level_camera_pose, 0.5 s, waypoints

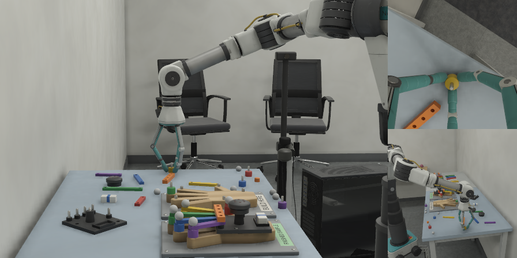R -69 444 1943, 0 100 0, 100 0 7, 18, tips 0 -16 199, 13 8 199, -13 8 199. Base. Camera 458, 0 16 99, 100 0 0
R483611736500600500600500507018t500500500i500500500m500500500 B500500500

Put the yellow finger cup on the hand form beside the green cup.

R483607735500600500600500507003t500504499i494497498m506497498
